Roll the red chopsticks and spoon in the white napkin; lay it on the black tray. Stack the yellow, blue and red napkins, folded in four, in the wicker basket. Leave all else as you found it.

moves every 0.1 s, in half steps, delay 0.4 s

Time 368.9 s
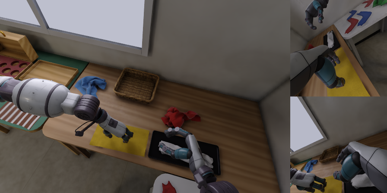C554 R534643299427553544550498586037t521529653i530587654m506587654e577592143 L478684316499600500402499521059t521482653i530402654m506402654e343607335

L500506500
L500512500
L500516500
L500514500
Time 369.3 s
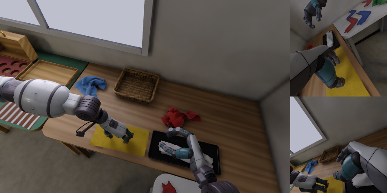C554 R534643300426551544551500586037t521529653i530587654m506587654e577592143 L478685316499600500402499521059t521482653i530402654m506402654e344607335

hold
L500502500
hold
hold
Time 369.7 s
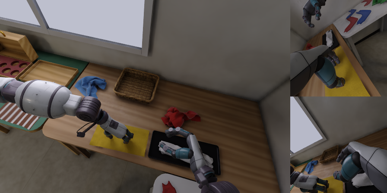C554 R535643300426551544551500586037t521529653i530587654m506587654e577592143 L478687316499600500402499521059t521482653i530402654m506402654e344608335

L500502500
L500504500
L500508500
L500508500
L500508500
hold
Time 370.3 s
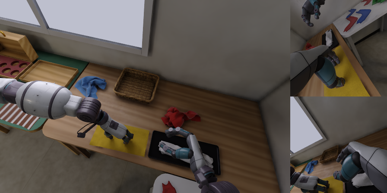C554 R534643300426551544551500586037t521529653i530587654m506587654e577592143 L478688316499600500402499521059t521482653i530402654m506402654e344609335

L498508501
hold
hold
Li500498500
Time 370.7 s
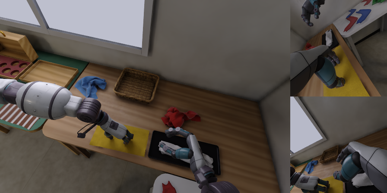C554 R534643299426551544551500586037t521529653i530587654m506587654e577592143 L478689316500600500402500521059t521482653i530403654m506402654e344609335

Li500498501
Lm500499501
hold
hold
L500510500501500502500i499498500
L500508500500500500500
L498508501i499497500m500499499
Li500497500
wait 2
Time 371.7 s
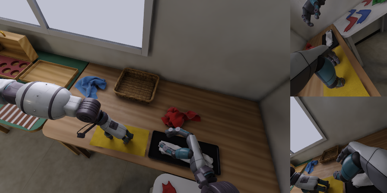C554 R534643299426551544551500586037t521529653i530587654m506587654e577592143 L478689316501600500402501521059t521482653i530403655m506402655e343610334

Lt500497500i501502500m500502500
Lt500495500i501505500m500504500
hold
Li500505500m500504500
Lt500496500i500505500m500504500
Li500505500m500504500
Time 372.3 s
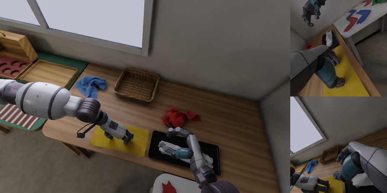C554 R534643299426551544551500586037t521529653i530587654m506587654e577592143 L478689316501600499402501521059t521482653i530402655m506402654e343610334

Lt500496500i500505500m500504500
Lt500496500i500505500m500504501
Lt500496500i500505500m500504501
Lt500496500i500505500m500504500
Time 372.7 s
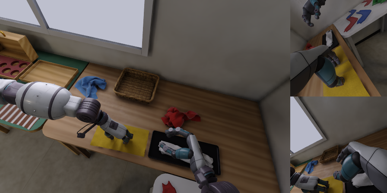C554 R534643299426551544551500586037t521529653i530587654m506587654e577592143 L478689316501600499402501521050t521478653i530406655m506408654e343610334

Lt500496500i500505500m500505500
Lt500496500i500505500m500505500
Lt500496500i500505500m500505500
Lt500496500i500506500m500505500
